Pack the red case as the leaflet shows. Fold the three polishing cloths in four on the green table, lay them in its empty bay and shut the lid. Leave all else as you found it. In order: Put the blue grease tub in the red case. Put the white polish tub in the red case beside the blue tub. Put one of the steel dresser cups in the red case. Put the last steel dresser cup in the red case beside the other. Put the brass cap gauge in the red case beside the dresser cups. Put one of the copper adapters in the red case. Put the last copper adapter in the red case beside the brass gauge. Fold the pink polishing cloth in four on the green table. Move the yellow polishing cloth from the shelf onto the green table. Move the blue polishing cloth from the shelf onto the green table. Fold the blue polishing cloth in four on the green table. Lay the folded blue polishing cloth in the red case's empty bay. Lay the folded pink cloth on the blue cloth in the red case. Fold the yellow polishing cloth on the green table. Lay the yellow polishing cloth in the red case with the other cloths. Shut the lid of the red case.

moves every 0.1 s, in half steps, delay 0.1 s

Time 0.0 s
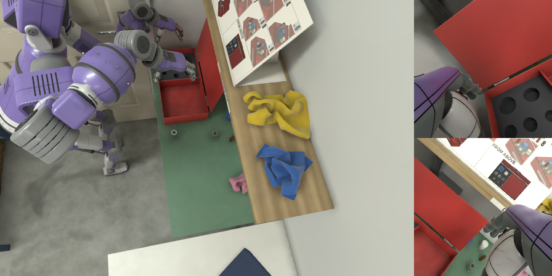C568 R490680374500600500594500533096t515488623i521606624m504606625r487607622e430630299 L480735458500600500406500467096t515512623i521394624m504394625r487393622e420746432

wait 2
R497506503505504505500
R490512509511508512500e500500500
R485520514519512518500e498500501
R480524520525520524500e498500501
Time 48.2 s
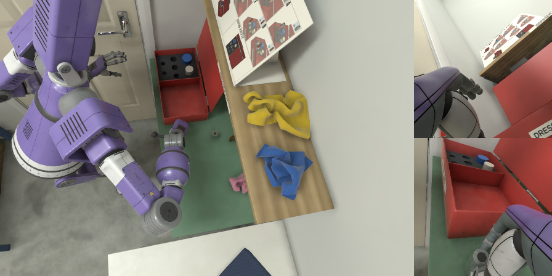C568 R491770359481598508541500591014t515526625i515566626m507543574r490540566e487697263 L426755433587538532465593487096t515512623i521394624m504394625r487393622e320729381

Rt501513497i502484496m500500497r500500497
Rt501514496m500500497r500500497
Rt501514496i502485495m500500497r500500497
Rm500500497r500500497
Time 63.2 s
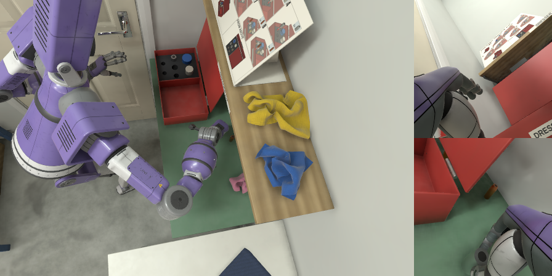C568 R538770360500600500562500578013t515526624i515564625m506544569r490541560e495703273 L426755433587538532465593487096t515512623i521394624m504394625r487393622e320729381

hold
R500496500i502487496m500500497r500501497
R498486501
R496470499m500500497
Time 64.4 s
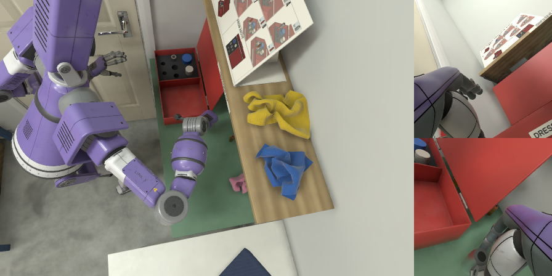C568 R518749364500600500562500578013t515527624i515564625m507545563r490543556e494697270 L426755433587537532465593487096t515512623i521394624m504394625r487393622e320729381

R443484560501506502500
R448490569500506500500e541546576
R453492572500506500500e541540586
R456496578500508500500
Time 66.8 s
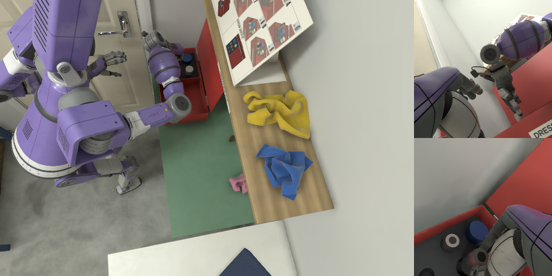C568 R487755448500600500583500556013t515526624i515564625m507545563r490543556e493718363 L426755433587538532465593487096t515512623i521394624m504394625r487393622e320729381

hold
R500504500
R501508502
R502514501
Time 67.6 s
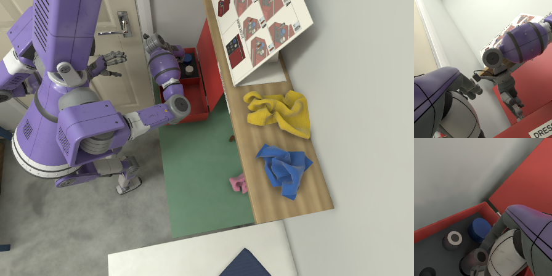C568 R488760448500600500583500556013t515526624i515564625m507545563r490543556e492720363 L426755433587538532465593487096t515512623i521394624m504394625r487393622e320729381

hold
hold
hold
R500500500
R500502500
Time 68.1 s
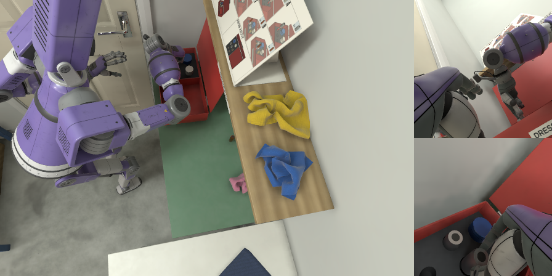C568 R488760448500600500583500556013t515526624i515564625m507545563r490543556e492720363 L426755433587538532465593487096t515512623i521394624m504394625r487393622e320729381

R500504500
R500506500
R500508500
R500508500
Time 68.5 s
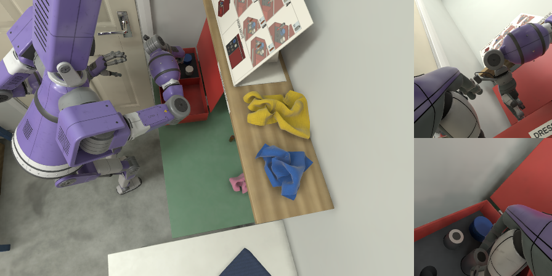C568 R488761448500600500583500556013t515526624i515564625m507545563r490543556e492721362 L426755433587538532465593487096t515512623i521394624m504394625r487393622e320729381

R500508500
R500508500
R500508500
R500508500
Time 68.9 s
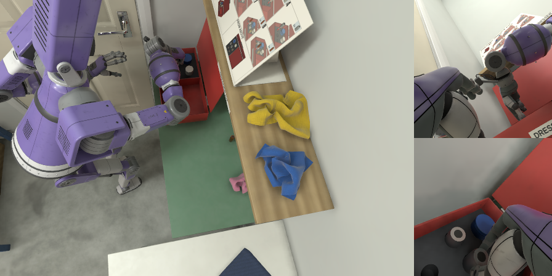C568 R488763448500600500583500556013t515526624i515564625m507545563r490543556e491722362 L426755433587538532465593487096t515512623i521394624m504394625r487393622e320729381

R500508500
R500508500
R500508500500502500500
R500508500
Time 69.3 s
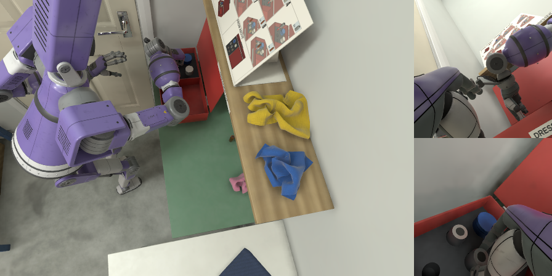C568 R488765448500600500584500555013t515526624i515564625m507545563r490543556e491723362 L426755433587538532465593487096t515512623i521394624m504394625r487393622e320729381

R500508500
R500506500
R498504501
R500498500t502514496i502487496
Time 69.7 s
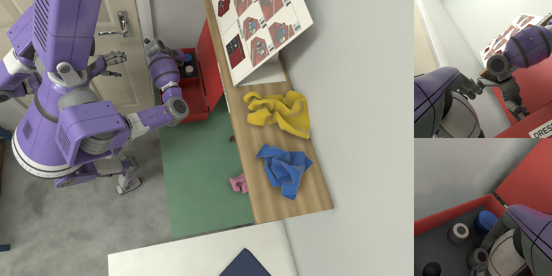C568 R488766448500600500584500555013t514526624i515564625m507545563r490543556e490723362 L426755433587538532465593487096t515512623i521394624m504394625r487393622e320729381

hold
hold
hold
hold
hold
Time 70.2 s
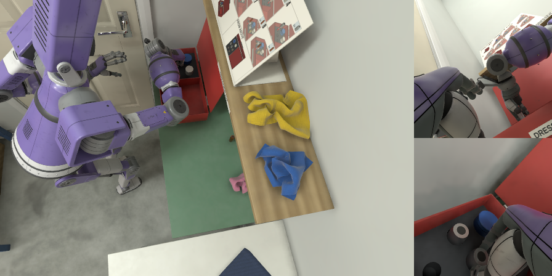C568 R488766448500600500584500555015t515525624i515566626m507545563r490543556e490723362 L426755433587538532465593487096t515512623i521394624m504394625r487393622e320729381

R500500500t501507498i501493498
Rt500501500i500500501
Rt500499500i500501500
Rt500499500i500501500
Rt500498500i500502499
Rt500497500i500502500
Rt500495500i500506500m500499504r500499504
Rt500497500m500500506r500498506
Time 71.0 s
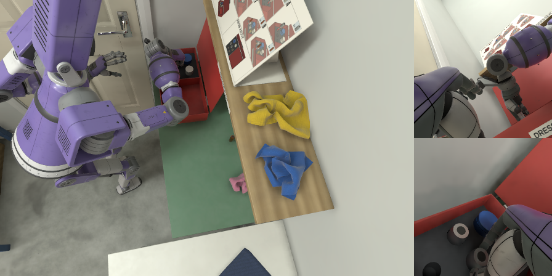C568 R488766448500600500584500555020t515522624i515569626m507545564r490542557e490723362 L426755433587538532465593487096t515512623i521394624m504394625r487393622e320729381

Ri500504500m500500506r500498507
Rm500500506r500499505
Rm500499505r500500504
hold
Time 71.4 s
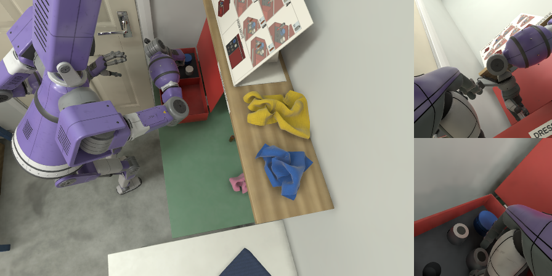C568 R488766448500600500584500555023t515520624i515573626m507544572r490540564e490723362 L426755433587538532465593487096t515512623i521394624m504394625r487393622e320729381

hold
R500492500t500497500i500503500m500500501
R501482498
R502470493502500501500
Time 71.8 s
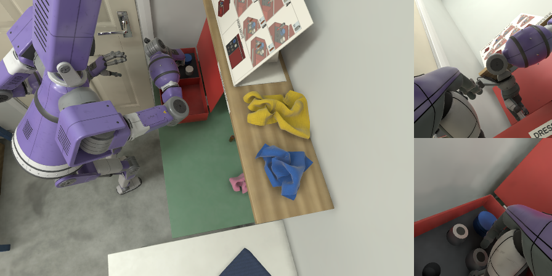C568 R488764448500600500584500555026t515518624i515575626m507544574r490541566e491723362 L426755433587538532465593487096t515512623i521394624m504394625r487393622e320729381

R506460482503500503500
R510458460507498504500
R517460440510496508500
R524464424513496511500e545502412
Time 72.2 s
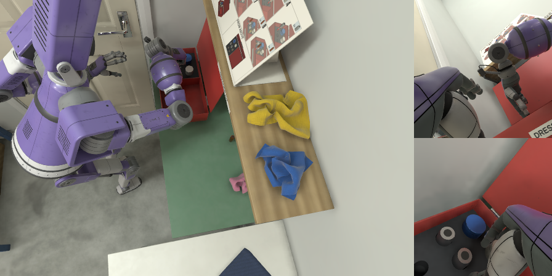C568 R490756440497600506583499556027t515518624i515576626m507544574r490541566e497722353 L426755433587537532465593487096t515512623i521394624m504394625r487393622e320729381

R524470417516496512500e543502396
R524478411518494514500
R524484411519492516500
R525492407520492520500
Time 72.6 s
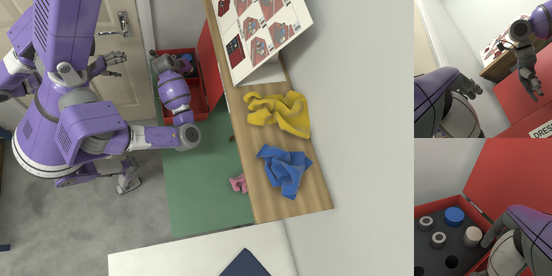C568 R495750422487597519580499560027t515518624i515576626m507544574r490541566e504724328 L426755433587537532465593487096t515512623i521394624m504394625r487393622e320729381

R525500407522492521500
R525504407524492521500e489480346
R527504404524492521500
R525502405524492521500
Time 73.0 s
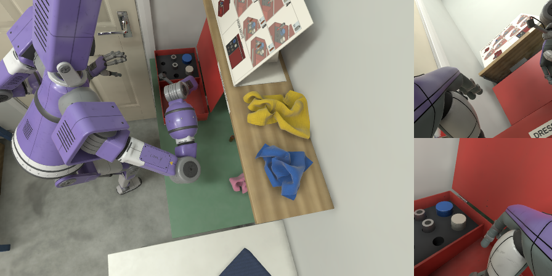C568 R499750402471590534577500564027t515518624i515576626m507544574r490541566e501720295 L426755433587537532465593487096t515512623i521394624m504394625r487393622e320729381

R525504407523490523500
R530504408522490521500
R535506412520490522500
R540508423515490519500
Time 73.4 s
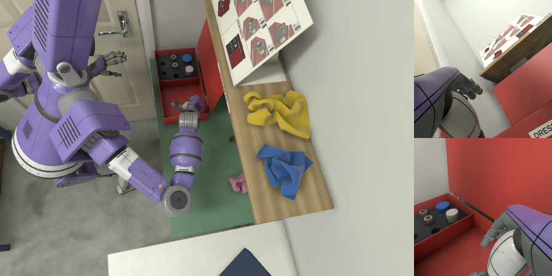C568 R504751383455578544571501570027t515518624i515576626m507544574r490541566e493705271 L426755433587537532465593487096t515512623i521394624m504394625r487393622e320729381

R545510428513490517500e475468461
R548512430510488516500e476494473
R551514427511486518500
R552512429513484517500
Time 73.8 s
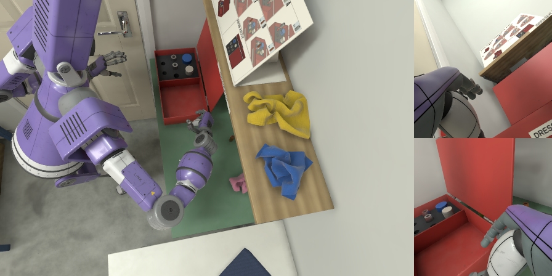C568 R515753365441566546564503576027t515518624i515576626m507544574r490541566e488702265 L426755433587537532465593487096t515512623i521394624m504394625r487393622e320729381

R549512434513484517500
R541510442510488514500
R525506460506492509500
R513504478503494505500
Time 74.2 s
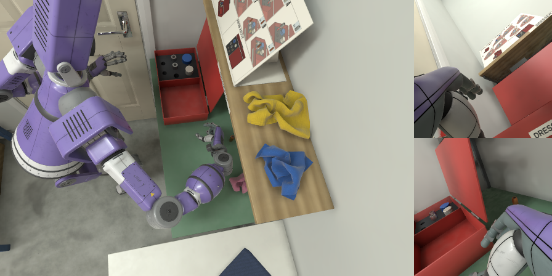C568 R522754355433558546558503581027t515518624i515576626m507544574r490541566e488706266 L426755433587538532465593487096t515512623i521394624m504394625r487393622e320729381

R504502493
hold
hold
B500499501
B503495507
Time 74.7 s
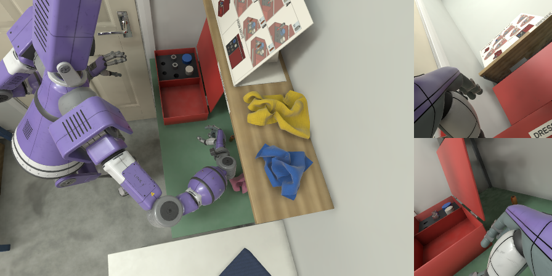C568 R523754354432557545557503582027t515518624i515576626m507544574r490541566e488707267 L426755433587538532465593487096t515512623i521394624m504394625r487393622e320729381

B507488518
R504502499 B512481530
B517475539
B519471545
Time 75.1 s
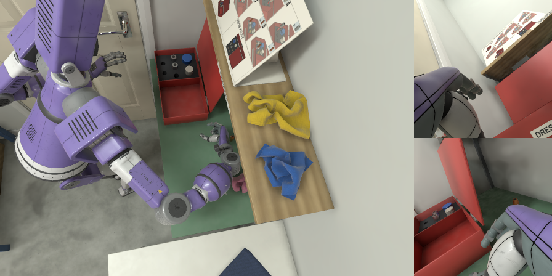C568 R530754361428557540550503586027t515518624i515576626m507544574r490541566e503707271 L427755432584537539466593485096t515512623i521394624m504394625r487393622e326729371

B520469548
B520470547
B518472543
B515476537
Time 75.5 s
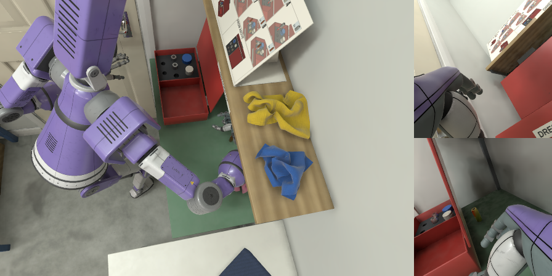C568 R541755372424557530539503592027t515518624i515576626m507544574r490541566e527707282 L430755430579538549468593480096t515512623i521394624m504394625r487393622e338729356

B511483528
B506491515
hold
hold
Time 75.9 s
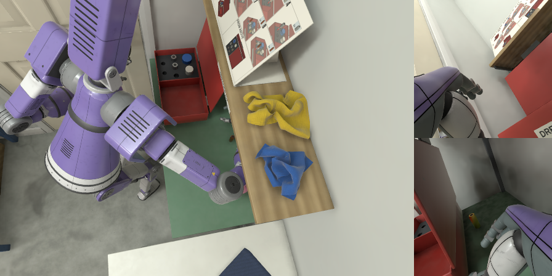C568 R547755380422557525532503595027t515518624i515576626m507544574r490541566e537707287 L432755429575538555469593478096t515512623i521394624m504394625r487393622e344729350

hold
hold
hold
hold
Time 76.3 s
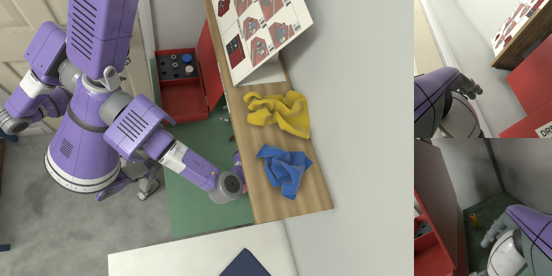C568 R546755379422557525533503594027t515518624i515576626m507544574r490541566e536707286 L431755429575538555469593478096t515512623i521394624m504394625r487393622e344729350

hold
R500502506
R498502517
R495504530
R494506541
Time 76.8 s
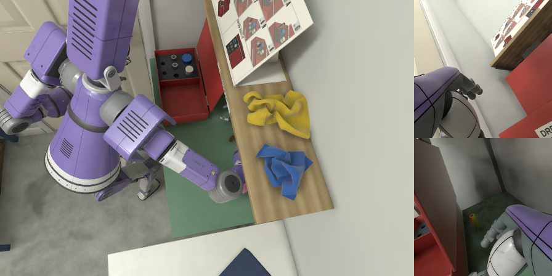C568 R546755383422557525533503594027t515518624i515576626m507544574r490541566e537709289 L432755429575538555469593478096t515512623i521394624m504394625r487393622e344729350

R496506547
R494508549
R493508551
R494508549
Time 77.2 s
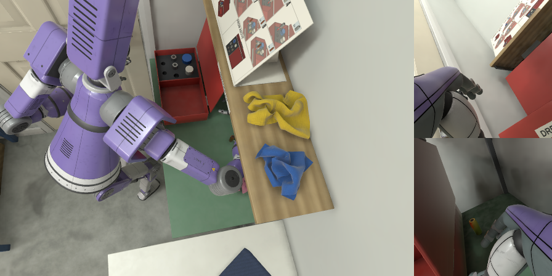C568 R545756392422557525532503595027t515518624i515576626m507544574r490541566e538716296 L432755429575538555469593478096t515512623i521394624m504394625r487393622e344729350

R494510549
R492512550
R492514548
R492512548
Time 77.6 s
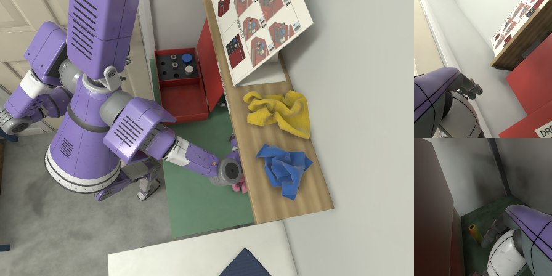C568 R543759404422557525532503595027t515518624i515576626m507544574r490541566e538721305 L432755429575538555469593478096t515512623i521394624m504394625r487393622e344729350

R492514548
R492516548
R492514550
R492514548
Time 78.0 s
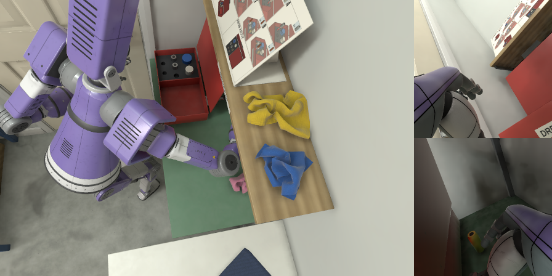C568 R542762413422557525532504595027t515518624i515576626m507544574r490541566e538725315 L432755429575538555469593478096t515512623i521394624m504394625r487393622e344729350

R493514545
R494514541e499504535
R494512531
R495506520
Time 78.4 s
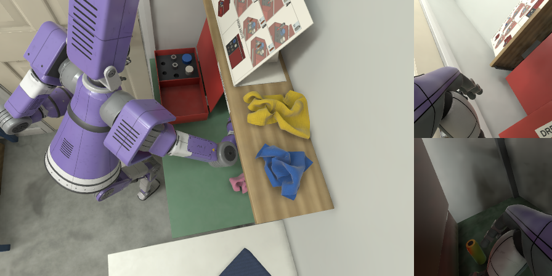C568 R540765423422557525532503595027t515518624i515576626m507544574r490541566e538726323 L432755429575538555469593478096t515512623i521394624m504394625r487393622e344729350

R498502509
R499500504
hold
hold
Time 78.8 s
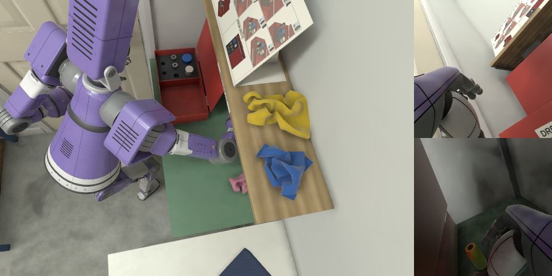C568 R540765425422557525533503594027t515518624i515576626m507544574r490541566e538727324 L432755429575538555469593478096t515512623i521394624m504394625r487393622e344729350

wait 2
R499502502
R497502505500502500500
R496502507
R496504507
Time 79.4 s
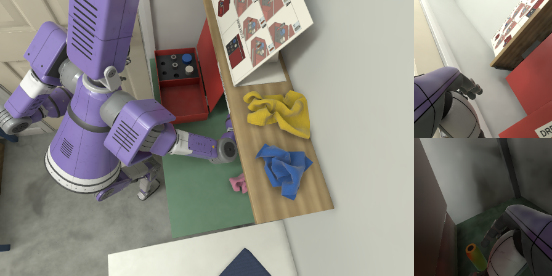C568 R539766426422557526533503594027t515518624i515576626m507544574r490541566e537727325 L432755429575538555469593478096t515512623i521394624m504394625r487393622e344729350

R494504510
R494504508
R494504508
R496504507
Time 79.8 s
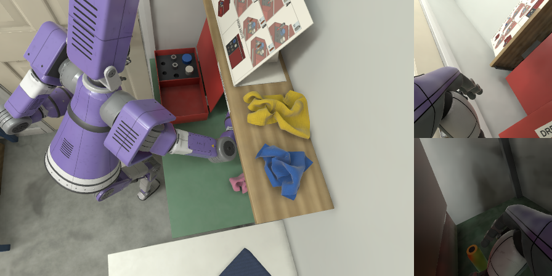C568 R538767427422557526534503594027t515518624i515576626m507544574r490541566e537728326 L432755429575538555469593478096t515512623i521394624m504394625r487393622e344729350

R494504510
R494504510
R496504507
R496502507
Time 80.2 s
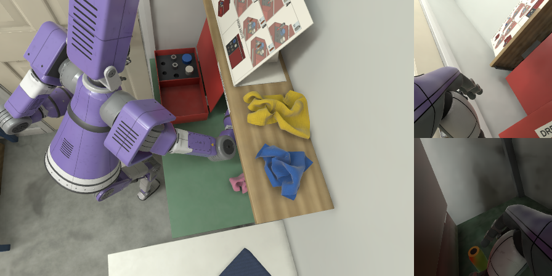C568 R537767429422557526534503594027t515518624i515576626m507544574r490541566e537728328 L432755429575538555469593478096t515512623i521394624m504394625r487393622e344729350

R494504508
R494504510
R494504510
R496502507
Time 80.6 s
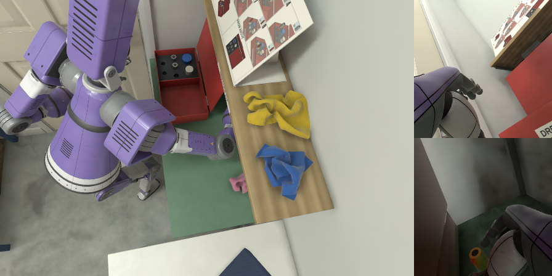C568 R536768431422557526533503594027t515518624i515576626m507544574r490541566e536729329 L432755429575538555469593478096t515512623i521394624m504394625r487393622e344729350

R497502505
hold
R499500502
hold
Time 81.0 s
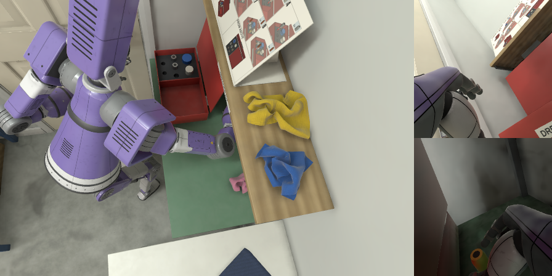C568 R535768432422557526533503594027t515518624i515576626m507544574r490541566e536729330 L432755429575538555469593478096t515512623i521394624m504394625r487393622e344729350

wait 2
Rt500506500i499495500
hold
Rt500505500i500494500
Rt500504500i500494500
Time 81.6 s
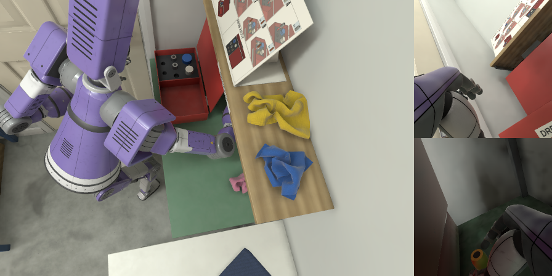C568 R535768432422557526533503594019t515523624i515571626m507544574r490541566e536729330 L432755429575538555469593478096t515512623i521394624m504394625r487393622e344729350

Rt500503500i500494500
Rt500504500i500494500
Rt500504500i501494500
Rt500504500i501494500
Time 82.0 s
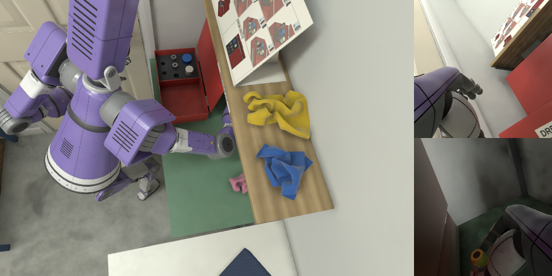C568 R535768432422557526534503594011t515527624i515564626m507544574r490541566e536729330 L432755429575538555469593478096t515512623i521394624m504394625r487393622e344729350

Rt500499500i500498499
Rt501506498i501492497m500500499
Rt501513496i502487495m500500497r500500497
Rt502518495i503484495
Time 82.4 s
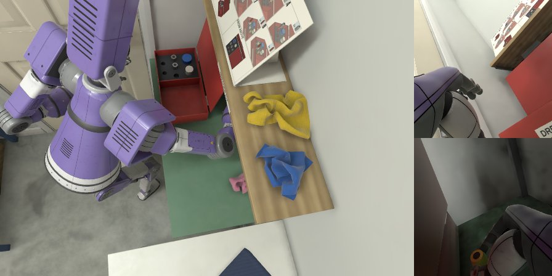C568 R535768432422557526534503594010t515528624i515561625m507544573r490541565e536729330 L432755429575538555469593478096t515512623i521394624m504394625r487393622e344729350

R500500500m500500497r500500497
Rm500500497r500500497
Ri502484494m500500497
Rm500500497r500500497
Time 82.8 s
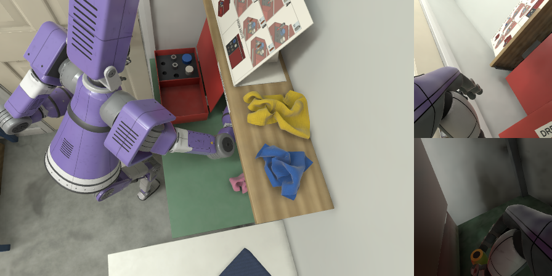C568 R535768432422557526534503594008t515529624i516561625m507544569r490541561e536729330 L432755429575538555469593478096t515512623i521394624m504394625r487393622e344729350

hold
R501496498m500500497r500501497
R503490495
R508482490m500500497r500501498
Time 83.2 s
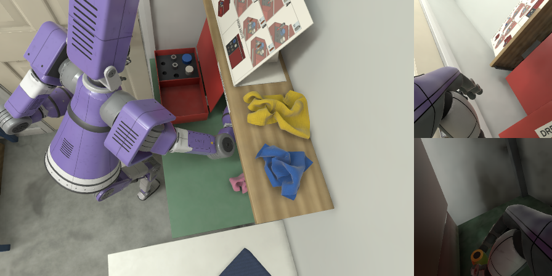C568 R536768432422557526534503594009t515529624i516561625m507544566r490542557e536729329 L432755429575538555469593478096t515512623i521394624m504394625r487393622e344729350

R511474485
R513470472
R514474457m500501499r500501499
R516480444
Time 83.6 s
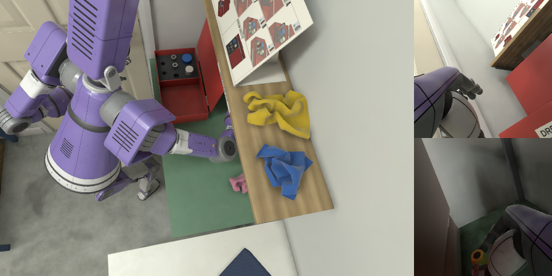C568 R538762426422558526534503594009t515529624i516561625m507544564r490542556e538726323 L432755429575538555470593478096t515512623i521394624m504394625r487393622e344729350

R517484438
R514488436
R514488434e506476443
R514488434
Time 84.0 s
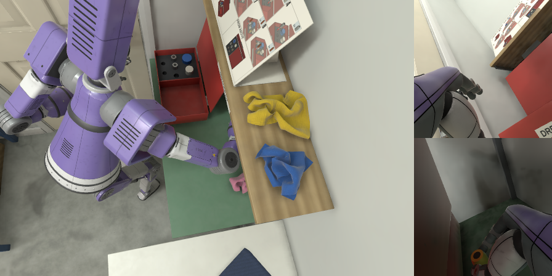C568 R541759412422558526534503594009t515529624i516561625m507545563r490543556e539722310 L432755429575537555469593478096t515512623i521394624m504394625r487393622e344729350

R515488432
R513488432
R511488433
R510486433
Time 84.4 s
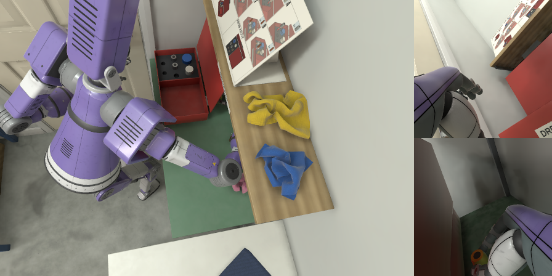C568 R544757397422558526534503594009t515529624i516561625m507545563r490543556e538717298 L432755429575537555469593478096t515512623i521394624m504394625r487393622e344729350

R509486432
R508488436
R509488438
R507490447t504516495
